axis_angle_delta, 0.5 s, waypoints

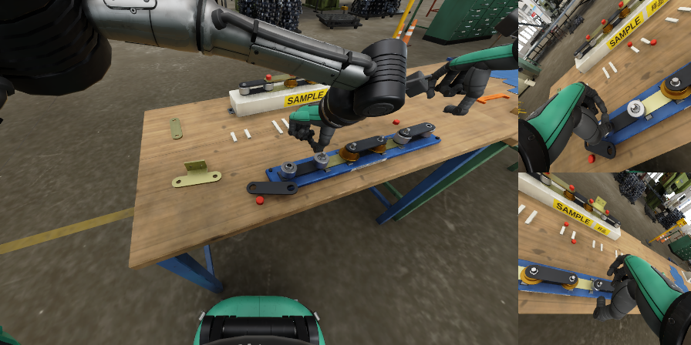R 538 -411 178, 1 0 -100, 100 1 1, 29, tips 16 16 107, 16 78 108, 6 43 74, -10 40 66, -21 39 59. L 479 -122 107, 1 -1 -100, -95 -32 0, 0, tips 18 -37 107, 19 -52 108, 6 -44 74, -10 -41 66, -22 -39 60. Base. Head 0 40. Camera 162 0 389, 64 0 -77, 0 -100 0

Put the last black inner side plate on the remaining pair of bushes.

right position: 0.0 0.0 0.0; gripper: 3.0; thumb: 0.0 0.0 0.0; index: 0.0 0.0 0.0; middle: 0.0 0.0 0.0; ring: 0.0 0.0 0.0; little: 0.0 0.0 0.0
left position: -5.9 7.8 -4.0; rotation: -0.31 -0.26 -0.92 28.1; gripper: 2.8; thumb: -0.2 2.1 0.0; index: -0.3 -2.6 -0.1; middle: 0.0 0.0 0.0; ring: 0.0 0.0 0.0; little: 0.0 0.0 0.0
